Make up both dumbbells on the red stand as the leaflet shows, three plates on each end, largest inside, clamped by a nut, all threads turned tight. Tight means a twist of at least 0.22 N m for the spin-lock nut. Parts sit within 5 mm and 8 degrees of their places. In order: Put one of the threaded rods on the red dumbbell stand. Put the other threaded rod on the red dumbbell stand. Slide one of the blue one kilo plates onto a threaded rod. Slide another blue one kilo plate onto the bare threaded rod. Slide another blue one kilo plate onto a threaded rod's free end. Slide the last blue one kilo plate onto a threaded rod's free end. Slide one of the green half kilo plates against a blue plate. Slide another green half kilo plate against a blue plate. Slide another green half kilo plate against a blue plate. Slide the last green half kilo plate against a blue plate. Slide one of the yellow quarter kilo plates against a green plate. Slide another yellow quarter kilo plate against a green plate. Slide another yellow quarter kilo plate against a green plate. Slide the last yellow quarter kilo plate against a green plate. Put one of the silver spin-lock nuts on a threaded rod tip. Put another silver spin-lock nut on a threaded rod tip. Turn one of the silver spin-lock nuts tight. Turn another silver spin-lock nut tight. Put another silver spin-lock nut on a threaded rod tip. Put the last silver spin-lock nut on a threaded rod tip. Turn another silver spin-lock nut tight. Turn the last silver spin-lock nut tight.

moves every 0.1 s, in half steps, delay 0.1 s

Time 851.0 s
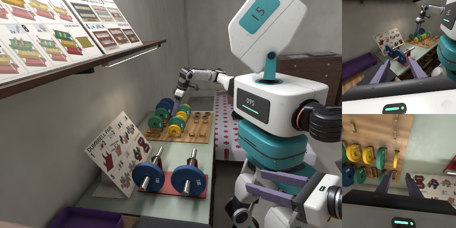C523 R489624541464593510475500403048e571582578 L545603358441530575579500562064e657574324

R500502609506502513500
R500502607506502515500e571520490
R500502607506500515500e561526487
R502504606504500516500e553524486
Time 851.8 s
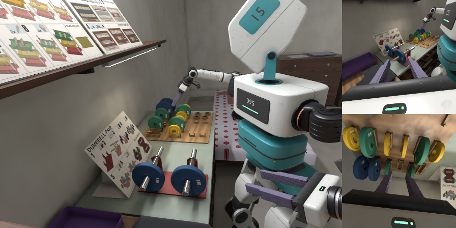C523 R489626589445582515474500403048e599590574 L545603358441530575579500562064e657574324

R506500606506500519500e511528491
R506502606506500519500e503526494
R506502608506502519500e497528494
R506500606506502519500
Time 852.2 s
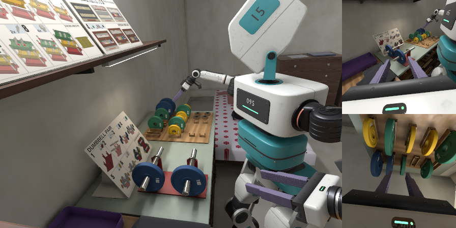C523 R490626610435574517474500403048e603595572 L545603358441530575579500562064e657574324

R506502604506502519500
R500508595506502517500
R491516582506502515500
R474530557503500510500
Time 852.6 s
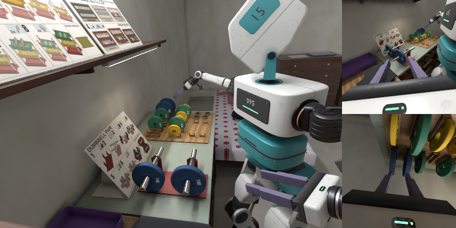C523 R492628635424562520473499404048e598600572 L545603358441530575579500562064e657573324

R459538533
R463528514
R481512506
R494504501
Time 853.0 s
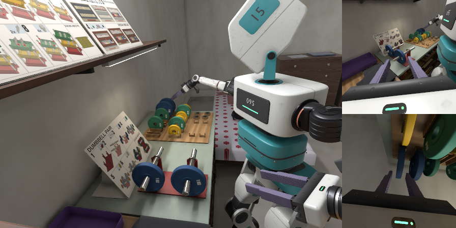C523 R485635644422558521474499403048e588602574 L545603358441530575579500562064e657573324

hold
hold
hold
hold
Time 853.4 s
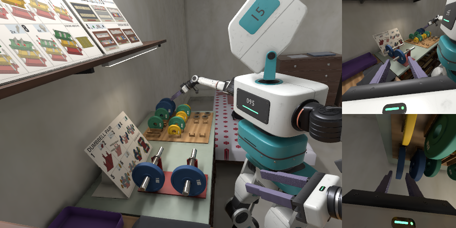C523 R485635644422559521474500404048e587602574 L545603358441530575579500562064e657573324

R484506504
R469516508502500502500
R455528509
R451534512
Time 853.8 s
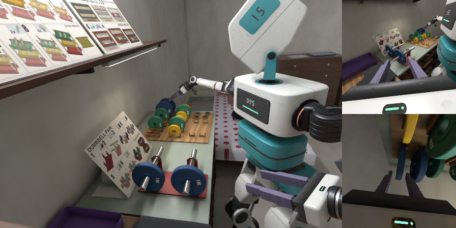C523 R480638645421558522474500404048e584602574 L545603358441530575579500562064e657573324

R461526510
R477516509500502500500
R490508503
R498502500
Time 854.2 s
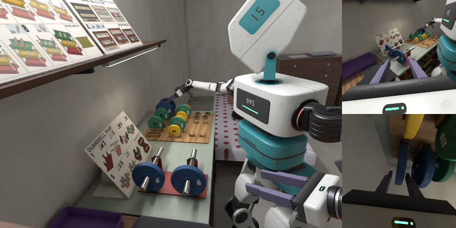C523 R473643647421558522473500404048e574602575 L545603358441530575579500562064e657573324

hold
R500500500500500500462
R500500500
hold
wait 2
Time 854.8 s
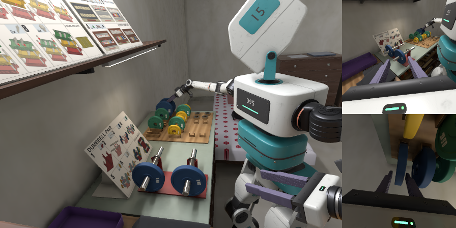C523 R473643647421558522473500404036e574602575 L545603358441530575579500562064e657573324

hold
hold
hold
R500478500
R500452500
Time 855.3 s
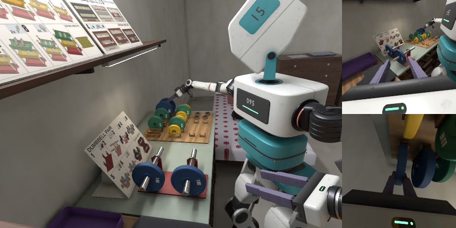C523 R473643647421558522473500404024e574602575 L545603358441530575579500562064e657573324

R497412492
R494382485502500502500
R495372472e511474507
R492376465500500502500
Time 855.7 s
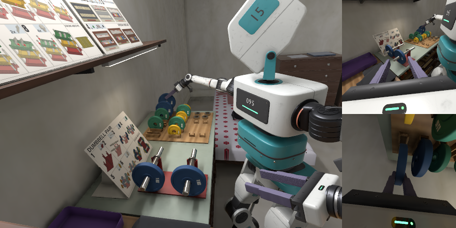C523 R473629646423561522473500404024e576596577 L545602358441530575579500562064e657573324

R493382458500500500500
R492392451500498500500
R492418432500498498500
R490450415499498494500
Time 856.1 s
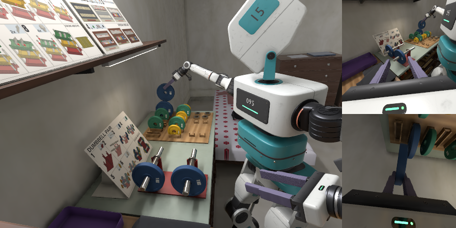C523 R473607638426564521473500404024e576590578 L545602358441530575579500562064e657574324

R491476398497498492500
R492494390497498490500e514506498
R493506386497498488500e506504499
R493510386495498489500e502500500
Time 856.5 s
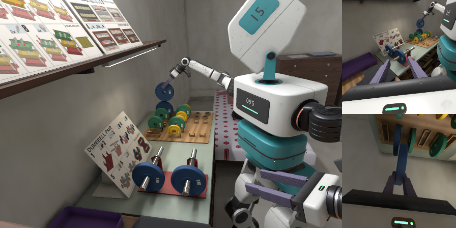C523 R471602620431569520473501404024e579589578 L545603358441530575579500562064e657574324

R493512386495498489500e496496500
R493512386497498488500
R493512386497498488500
R496514388497498488500
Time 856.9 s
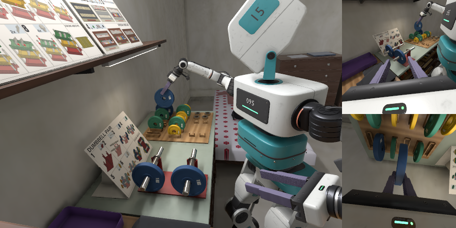C523 R470607593439578517474501404024e578588578 L545602358441530575579500562064e657573324

R496512388496498486500
R496514388494498487500
R494514388495498489500
R496518390496498486500
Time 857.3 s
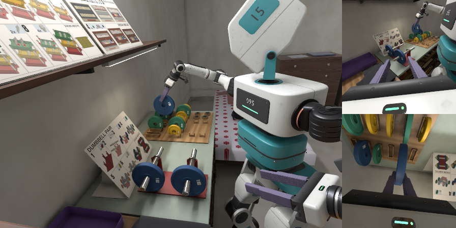C523 R469611572447584515474501403024e570583578 L545603358441530575579500562064e657573324

R496520392496498486500
R496522392496498486500
R498528394496498486500
R498534396494500487500
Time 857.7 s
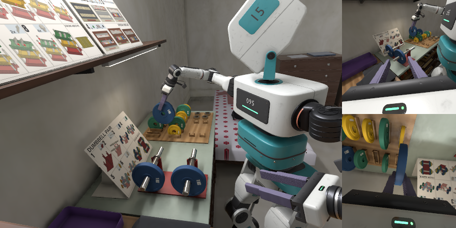C523 R467618544458590512475501403024e556579576 L545603358441530575579500562064e657573324

R497536398494500487500
R497536398496498486500e426482464
R497538398496498486500e425482458
R497536398496498486500e424486452
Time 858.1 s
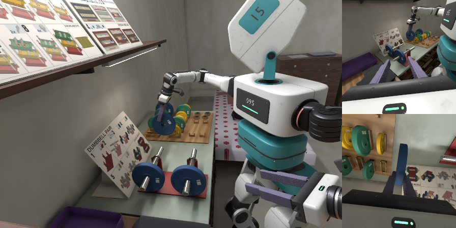C523 R466627522467594509476501403024e540576569 L545603358441530575579500562064e657573324

R499536398496500486500e426490446
R497534398495500489500
R496530406497498490500
R495524418497498490500
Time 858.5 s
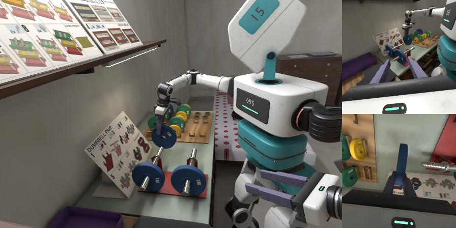C523 R465637499477597506476500403024e523574557 L545603358441530575579500562064e657573324

R496512448
R497500476
R499494494
hold
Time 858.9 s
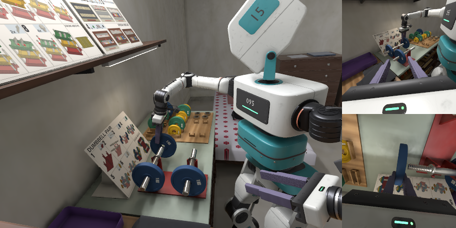C523 R464642487480598505476500403024e515574548 L545603358441530575579500562064e657573324

R502492500500500498500
hold
R502492498
R499494492
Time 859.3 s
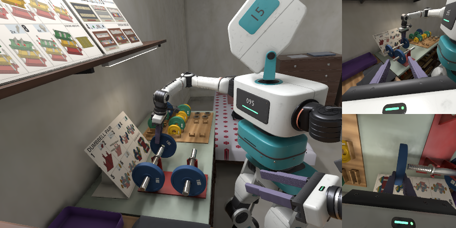C523 R464642486481598505476500403024e515574548 L545603358441530575579500562064e657573324

R499494488500500498500
R498492484
R498492482
R498494480
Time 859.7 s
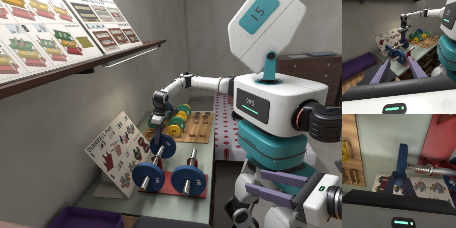C523 R463642484481598505476500403024e513574546 L545603358441530575579500562064e657573324

R498494482
R498492484
R498492486
hold
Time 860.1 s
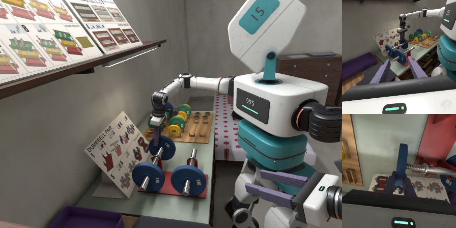C523 R463642480481598505476500403024e511574543 L545603358441530575579500562064e657573324

R502494496
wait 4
R502492500
hold
R502490500
hold
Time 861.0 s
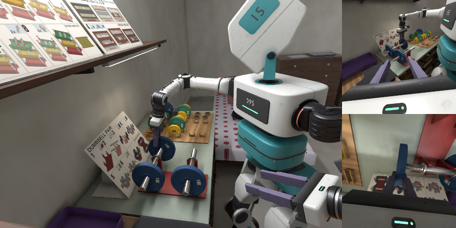C523 R462642479481598505476500403024e511574542 L545603358441530575579500562064e657573324

hold
hold
R498494482
R494492464e483492470
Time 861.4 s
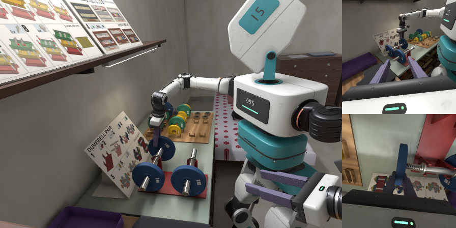C523 R462641479481598505476500403024e511574542 L545603358441530575579500562064e657573324

R490492451e477490458
R490492447e477494454
R490492445e479498454
R490490449e481496454
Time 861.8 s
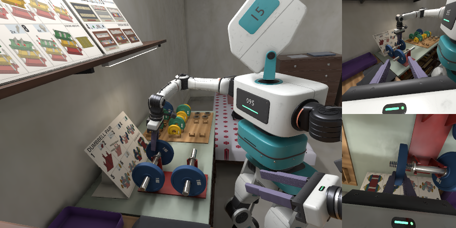C523 R460641468481598505476501403024e506573534 L545603358441530575579500562064e657573324

R494490462e489494469
R497496476500498500512e494498483
R499496488e497498490
hold
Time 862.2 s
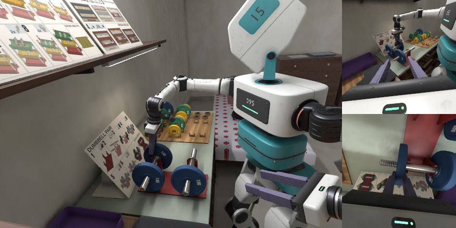C523 R458641461481598506477501403024e503573526 L545603358441530575579500562064e657573324

hold
hold
hold
hold
